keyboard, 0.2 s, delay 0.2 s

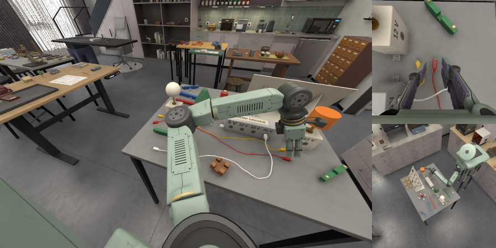R 428 412 304, 41 90 -15, -33 0 -94, 35. Base. Camera 484, 0 67 74, 100 0 0

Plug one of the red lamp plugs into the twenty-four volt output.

> a1 f8 s1 e1 x9
